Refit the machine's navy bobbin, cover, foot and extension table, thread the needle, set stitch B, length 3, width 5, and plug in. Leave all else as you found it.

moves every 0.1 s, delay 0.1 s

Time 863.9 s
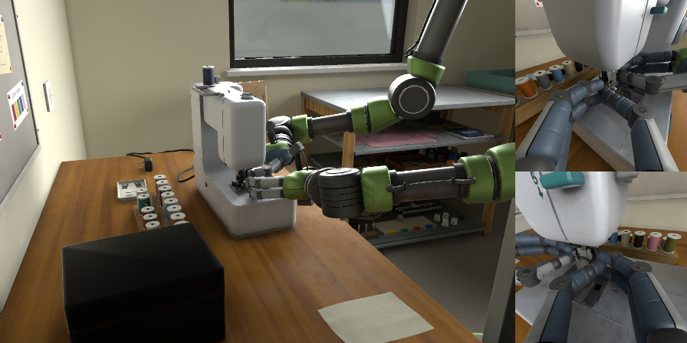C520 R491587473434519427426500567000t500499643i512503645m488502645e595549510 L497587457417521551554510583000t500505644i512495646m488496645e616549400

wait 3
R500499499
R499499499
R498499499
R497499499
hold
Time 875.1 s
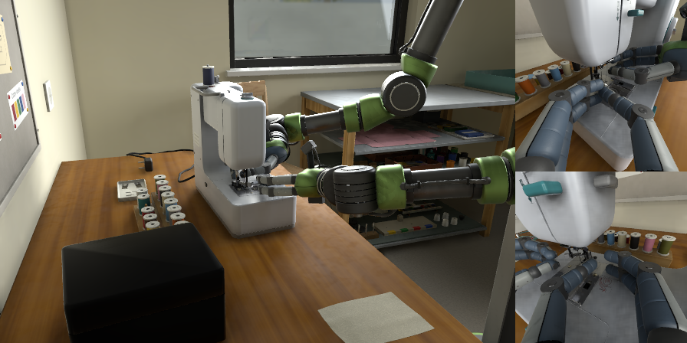C520 R489586477437519425423500564010t500486645i512513646m488513647e590547512 L502586459415520549552513584000t500505645i512495646m488495646e622550400

L505499506502499499500i500493500
L506499505502498499500i500496500m500496500
L506499504502498499500
L506499504502497499500
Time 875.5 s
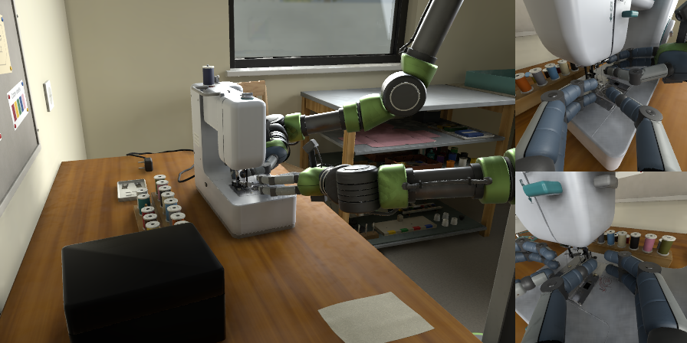C520 R489586477437519425423500564010t500486645i512513646m488513647e590547512 L504586461415520548551510585013t500515646i512486647m488486647e623551400

L506499504502497499500
L507499504502498499500
hold
hold
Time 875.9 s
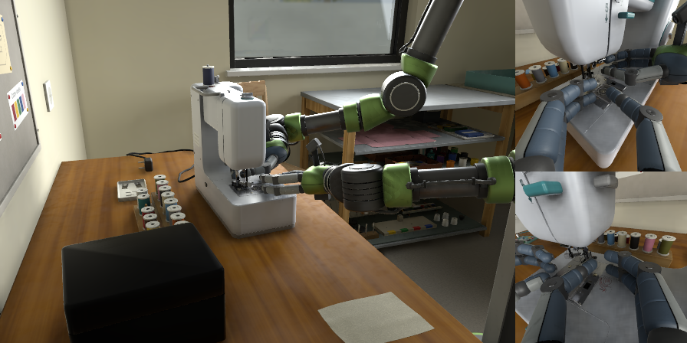C520 R489586477437519425423500564010t500486645i512513646m488513647e590547512 L505586463414520546549508587013t500516646i512485647m488486647e625551399

hold
hold
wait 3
R505499501499501501500t500499500i500502500m500501500 L500500496501500502500t500502500i500498500m500498500
R509499502t500497500i500503500m500503500 L499500492503501503500t500503500i500497500m500496500
